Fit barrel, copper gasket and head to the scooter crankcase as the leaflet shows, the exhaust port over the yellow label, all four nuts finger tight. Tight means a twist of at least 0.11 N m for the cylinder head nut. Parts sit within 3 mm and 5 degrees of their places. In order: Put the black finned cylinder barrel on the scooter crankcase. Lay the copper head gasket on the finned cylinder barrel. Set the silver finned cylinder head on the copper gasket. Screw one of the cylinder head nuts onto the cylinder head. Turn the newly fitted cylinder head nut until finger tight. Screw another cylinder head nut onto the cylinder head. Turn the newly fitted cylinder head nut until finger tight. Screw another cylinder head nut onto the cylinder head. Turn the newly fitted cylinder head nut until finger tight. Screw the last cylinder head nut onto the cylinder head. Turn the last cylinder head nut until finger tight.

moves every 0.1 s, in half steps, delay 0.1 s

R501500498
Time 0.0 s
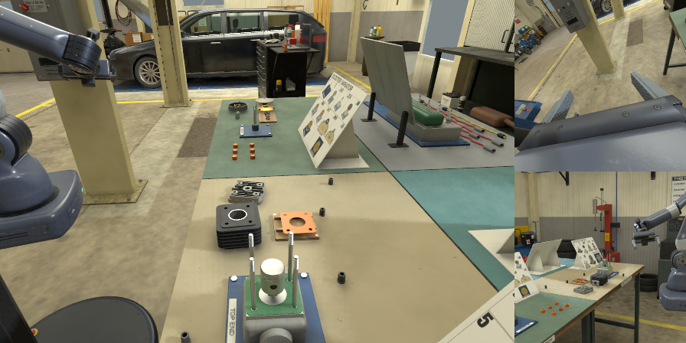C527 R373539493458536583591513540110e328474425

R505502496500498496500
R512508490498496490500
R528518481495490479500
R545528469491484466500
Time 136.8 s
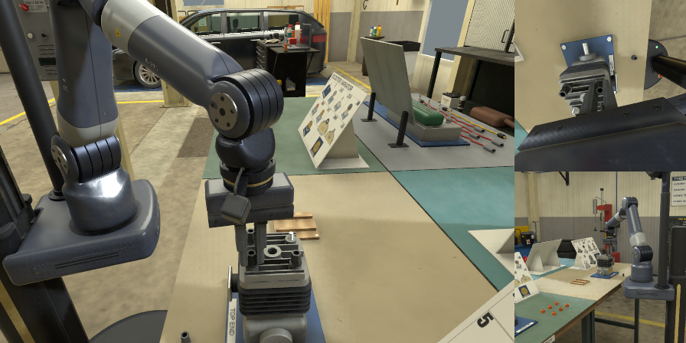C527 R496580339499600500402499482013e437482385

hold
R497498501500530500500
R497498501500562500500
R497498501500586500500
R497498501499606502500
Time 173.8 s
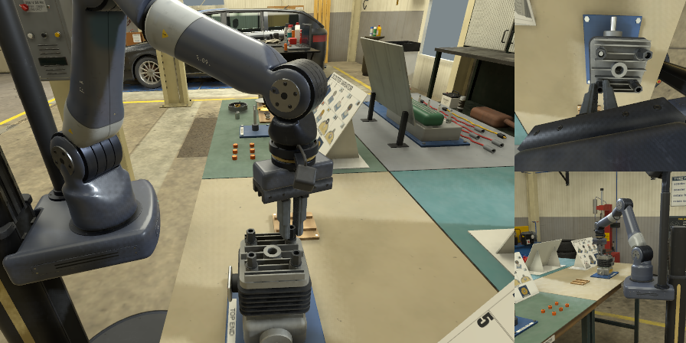C527 R512580353499600500406499465012e445484389

R497500501500530500500
R497500501500562500500
R497500501500586500500
R497500501500606500500
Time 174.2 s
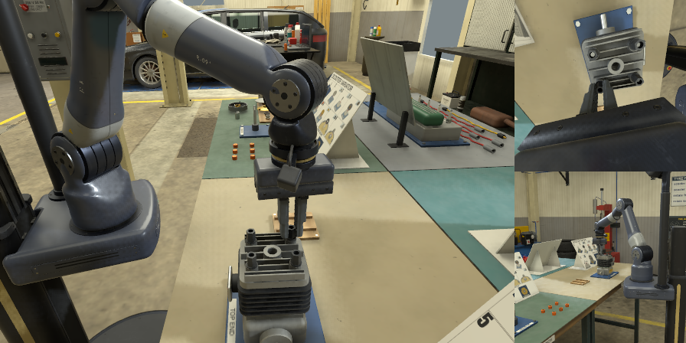C527 R512580353499600500400499505012e445484389

R497500501500614500500
R497500501500618500500
R497500501500616500500
R497500501499616502500
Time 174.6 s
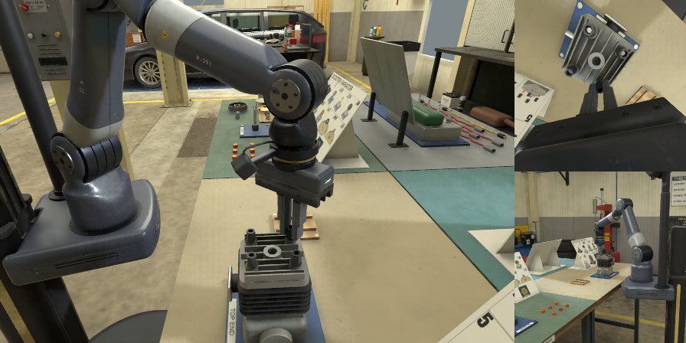C527 R512580353499600500448499586012e445484389

R497500501499616502500
R497500501500616500500
R497500501500616500500
R497500501500614500500
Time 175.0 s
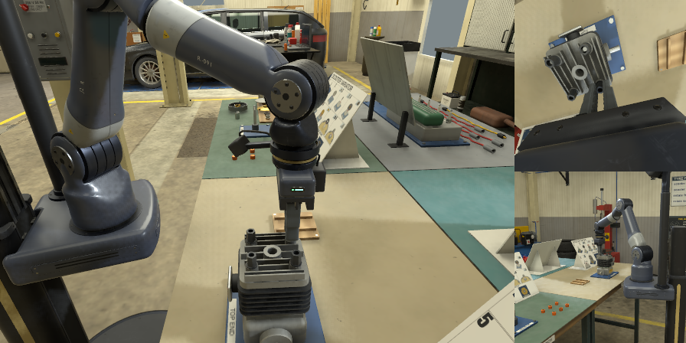C527 R512580353499600501533500594012e445485389

R497500501500616500500
R497500501500616500500
R497500501499616502500
R497500501499614502500
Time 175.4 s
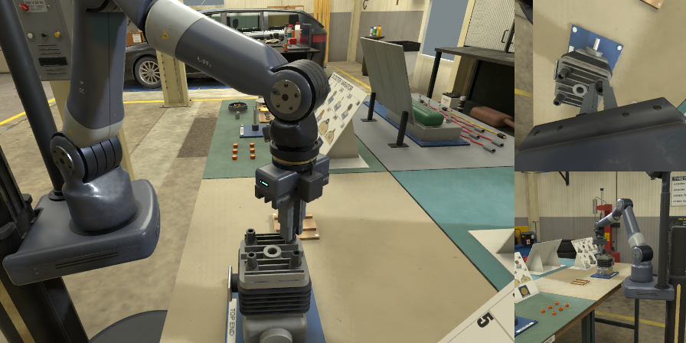C527 R512580353499600501589501545012e445485388

R497500501498616499500
R497500501498616499500
R497500501499614502500
R497500501499616502500
